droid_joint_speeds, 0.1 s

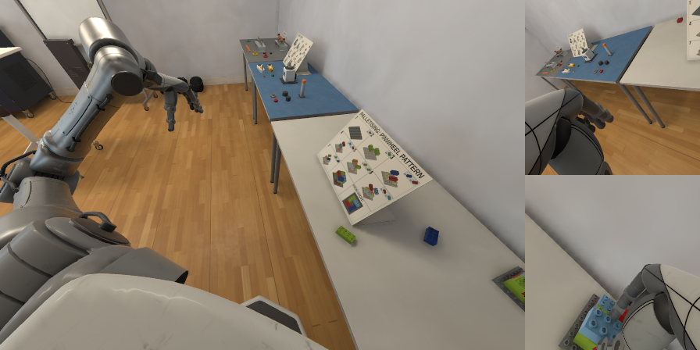R joints 16 91 -47 107 37 -52 94, 534 -635 110, 0 1 -100, 72 -70 -1, 13, tips 15 30 134, 16 71 135, 7 48 68, -11 47 60. L joints 13 70 19 133 71 -99 38, 494 458 366, 0 0 -100, -100 0 0, 104, tips 9 10 133, 25 -112 135, 7 -113 135, -11 -113 131. Torso joints 729. Base. Camera 126 31 666, 61 27 -75, 40 -91 0

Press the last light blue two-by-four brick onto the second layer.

[-0.03, -0.16, -0.02, -0.23, -0.06, 0.06, 0.00, 1.00, 0.000, 0.000, 0.000, 0.000, 0.000, 0.000, 0.000, 0.000, 0.000, 0.000, 0.000, 0.000, 0.00, 0.00, 0.00, 0.00, 0.00, 0.00, 0.00, 0.00, 0.000, 0.000, 0.000, 0.000, 0.000, 0.000, 0.000, 0.000, 0.000, 0.000, 0.000, 0.000, 0.000, 0.000, 0.000, 0.00]
